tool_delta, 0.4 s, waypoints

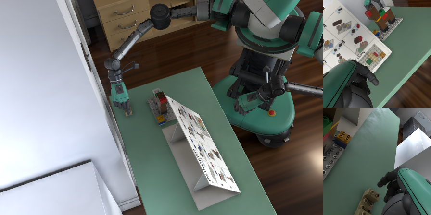R -293 1500 970, 0 100 0, 23 0 -97, 53, tips 15 1 124, 15 93 126, 6 43 74, -10 40 66, -21 39 60. L 245 1424 870, -3 100 2, 100 3 6, 30, tips 15 -16 124, 15 -77 125, 7 -44 74, -10 -40 66, -22 -39 59. Base. Camera 1546, -7 84 53, 100 8 0

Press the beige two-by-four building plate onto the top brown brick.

R499499510500500500499t500500500i500500500m500500500r500500500l500500500 L500500500500500500499t500500500i500499500m500500500r500500500l500500500 B500500500
